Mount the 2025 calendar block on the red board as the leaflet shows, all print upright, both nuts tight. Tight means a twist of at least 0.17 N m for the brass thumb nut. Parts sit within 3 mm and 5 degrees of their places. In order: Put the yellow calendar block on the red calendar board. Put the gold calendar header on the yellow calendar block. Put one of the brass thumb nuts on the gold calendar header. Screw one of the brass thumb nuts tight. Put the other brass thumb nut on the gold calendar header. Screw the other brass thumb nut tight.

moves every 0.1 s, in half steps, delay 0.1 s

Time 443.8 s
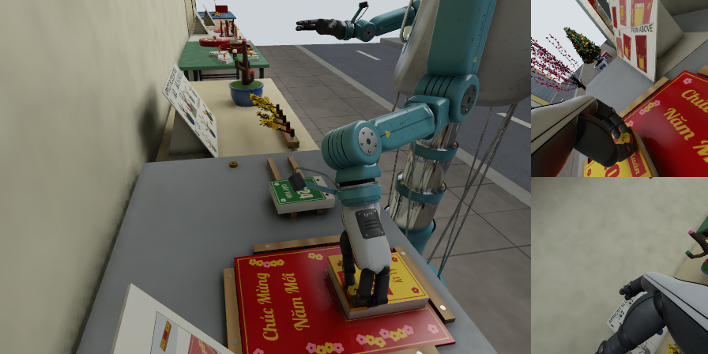C533 R541529536440497420420499560096t515488623i521606624m504606625e656512569 L535599327501600500485500599017t516468624i524437625m507436625e587545396

L498500499500604500500
L501500498502604501500e601432396
L499500497503606502500
L498500499503604502500
L498500499503598502500e510378355
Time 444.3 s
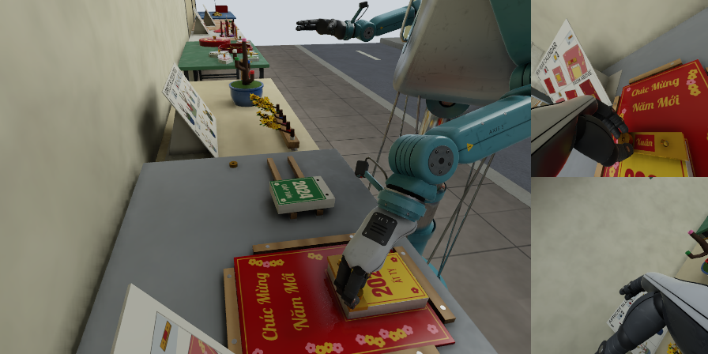C533 R541529536440497420420499560096t515488623i521606624m504606625e656512569 L535599327501600499574500567017t515468624i524437625m507436625e616531373

L499498497502578501500
L501498496502546501500
L498500496502526501500
L499500497500520500500
L498500499501520498500t500489497i499503499e462458463
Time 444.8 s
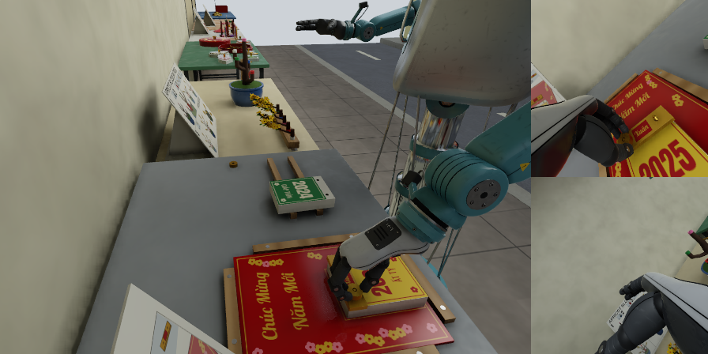C533 R541529536440497420420499560096t515488623i521606624m504606625e656512569 L535599327500600500598500521017t515468624i524437625m507436625e613506345

L499500497501518498500t500491497m500505498e464468471
L501500496500518500500t500492497i500502499m500504498e481480485
L499500497500520500500t499491497i500503499m500505498e494502498
L498500499500520500500t499489497i500504499
L498498499500520500500t499488497i499505499m499506498
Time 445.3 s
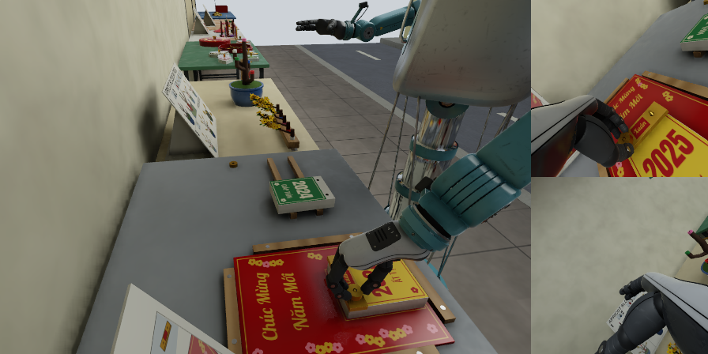C533 R541529536440497420420499560096t515488623i521606624m504606625e656512569 L536600327500600500600500503017t516469624i524437625m507436625e607499340

L498498499500520500500t498492498i499502500m499504499
L498500499500538500500t498491497i499503499m500505498e505554535
L498500499500568500500t498492497e482564534
L500500500500590500500t498489497i499504499m500505498
L500500500500602500500t499488497i499505499m500506498
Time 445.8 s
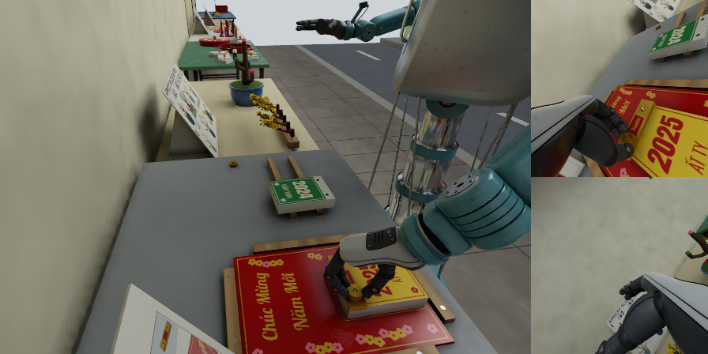C533 R541529536440497420420499560096t515488623i521606624m504606625e656512569 L536600327500600500593500463017t516469624i523437625m507436625e608511347

L498500499500608500500
L497502501501610498500t500488496i500504499
L499502502499610497500
L499500502499610497500
L498500499499604497500
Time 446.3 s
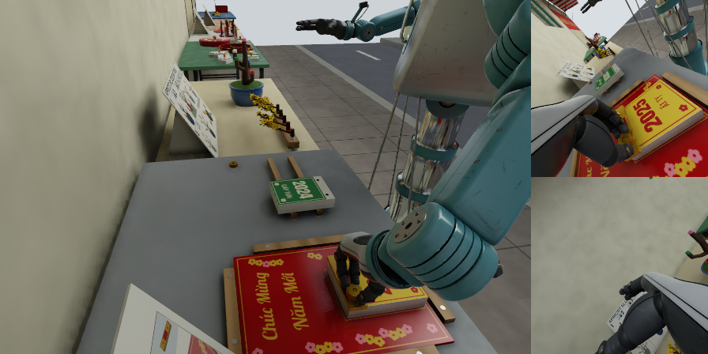C533 R541529535440497420420499560096t515488623i521606624m504606625e656512569 L535600327499600500519500402017t515469624i524438625m507437625e580513344

L498498499499590497500
L498498499498572499500
L500498500498552499500
L500498500498534499500
L500500500499516497500
